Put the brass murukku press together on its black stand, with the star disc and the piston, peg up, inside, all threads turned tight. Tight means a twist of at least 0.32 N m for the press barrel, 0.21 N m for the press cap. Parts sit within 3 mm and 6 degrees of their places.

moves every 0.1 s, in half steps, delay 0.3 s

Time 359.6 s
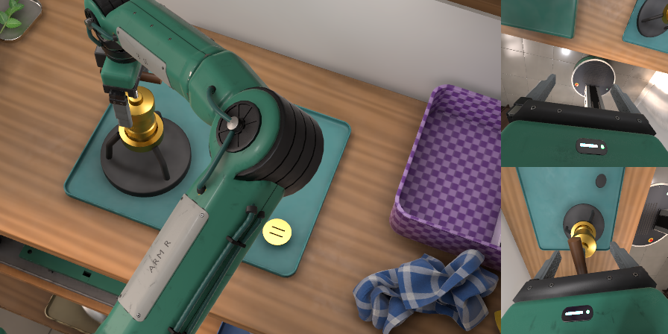C561 R458780435501600501482501402100e508693361 L371751411500600500595500469110e280715415

R513498423500472500500
R480498428500470500500
R452498447500470500500
R437498487498470499500e471494529
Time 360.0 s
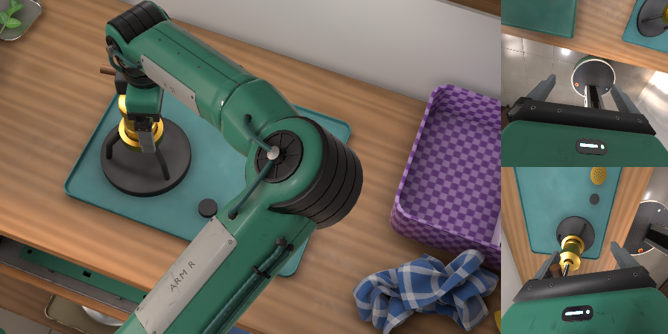C561 R465780422501600501498501400100e518692350 L371751411500600500595500469110e280715415

R439498527498470499500e457502550
R459500559500470500500
R489502578500470500500
R530500581500470500500
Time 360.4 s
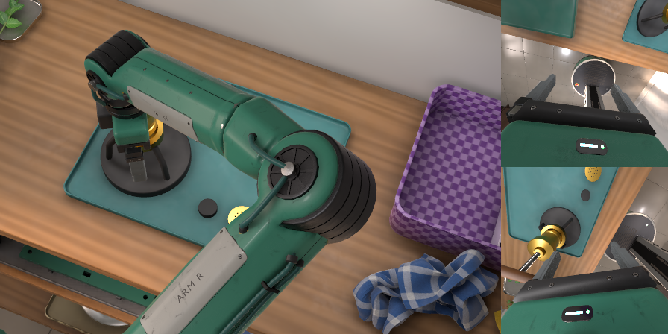C561 R455780415501600501521500402100e514691354 L371751410500600500595500469110e280715415

R564500569502470501500
R587500536502470501500
R595498503502470501500
R582498466502470501500
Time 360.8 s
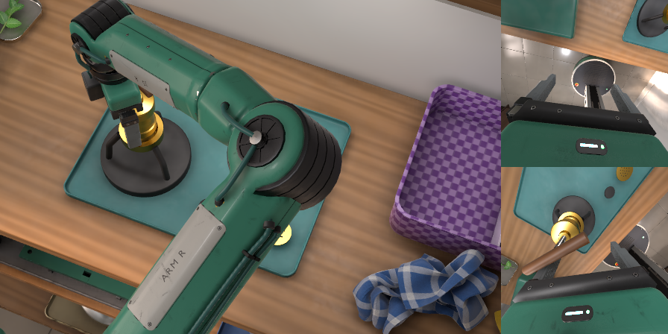C561 R456780432501600500543499410100e512698361 L371751411500600500595500469110e280715415

R558498441500470500500e548502445
R522498429500470500500
R483498433500470500500
R449498459501470498500
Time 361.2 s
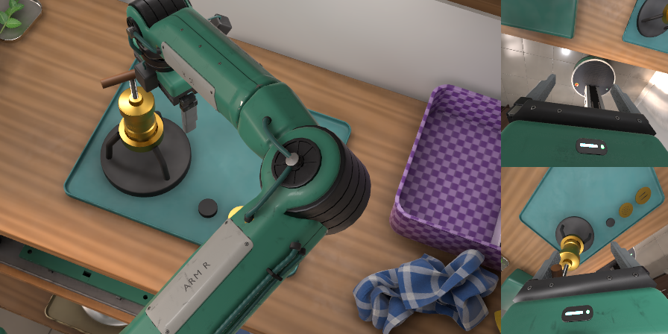C561 R474781430501600501563500423100e523701352 L371751411500600500595500469110e280715415

R430498491501470498500
R431500531498470499500
R447500564498470501500
R481500586500470500500
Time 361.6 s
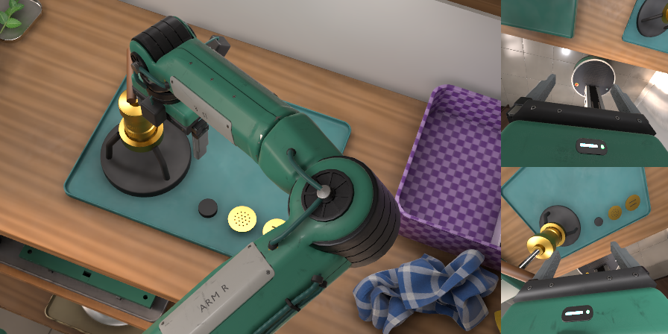C561 R469780420501600501579500439100e523700350 L372751410500600500595500469110e280715415

R514500591502470501500e465526551
R550500576502470501500
R575500550500472500500
R585500515502472501500
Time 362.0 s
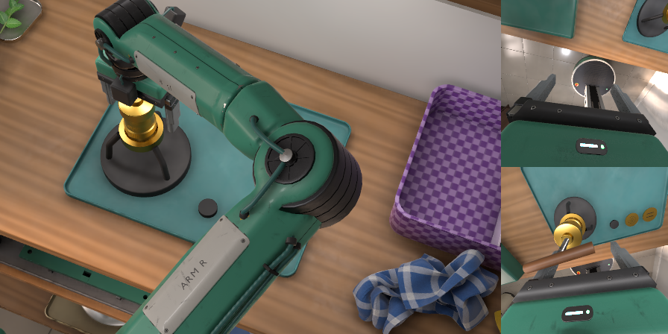C561 R461781435501600500591499459100e514705363 L371751411500600500595500469110e280715415

R578498480502470501500
R551496450502470501500
R518496434500470500500
R477498440501470498500
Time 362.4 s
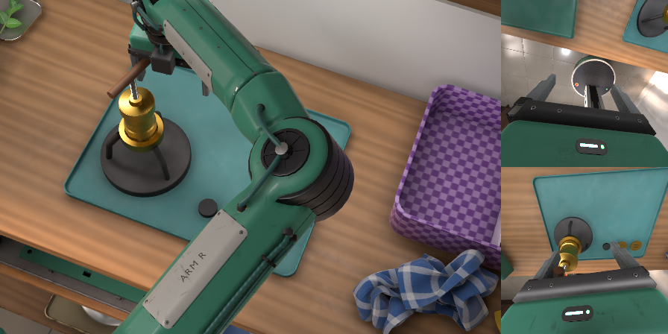C561 R476781443501600500598499481100e520709360 L371751411500600500595500469110e280715415

R443500457501470498500e496490499
R422500491500470500500e471494531
R418498525498470499500e452500555
R434498561498470499500e440512568
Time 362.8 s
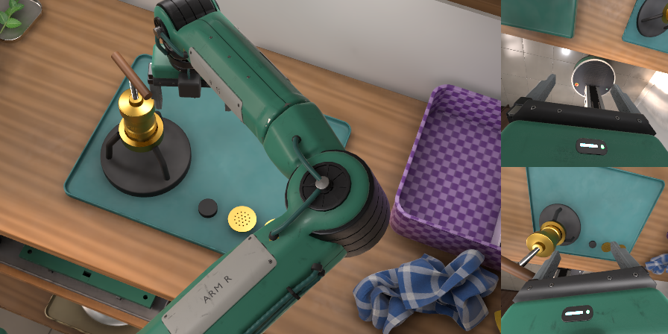C561 R477781431501600501600499504100e525708354 L371751410500600500595500469110e280715415

R460500586500470500500e438522568
R498502591499472502500e449530557
R534500582502470501500
R562498552502470501500
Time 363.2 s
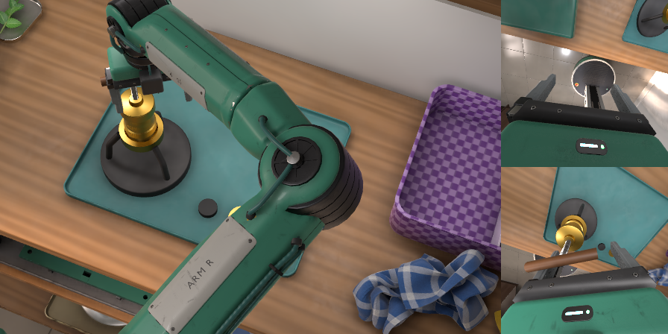C561 R462781440501600500596499527100e513710366 L371751410500600500595500469110e280715415

R575498521502472501500
R567498481502472501500
R547498451502470501500
R510498434501470498500
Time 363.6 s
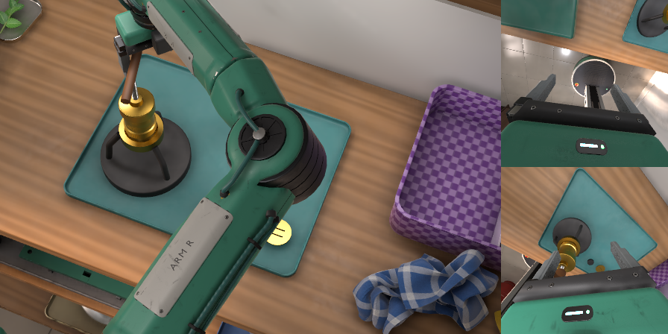C561 R470781455501600500588499548100e511715370 L371751411500600500595500469110e280715415

R473498432501470498500
R435498451500470500500
R415498479498470499500e470492525
R408498516498468499500e445498549
